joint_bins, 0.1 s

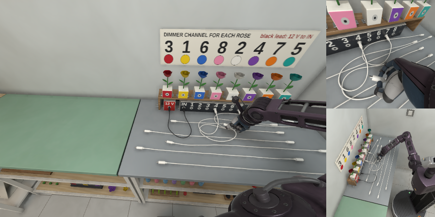R joints 34 107 -61 115 74 -47 113, 348 -456 72, 26 46 -85, 16 -89 -43, 1, tips 14 29 90, 18 48 91, 5 38 53, -9 36 47, -18 35 43. Torso joints 636. Base. Camera 126 -36 543, 67 -29 -68, -39 -92 0

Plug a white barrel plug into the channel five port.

128 121 131 119 126 122 140 0 128 128 128 128 128 128 128 128 128 128 128 128 128 128 128 128 128 128 128
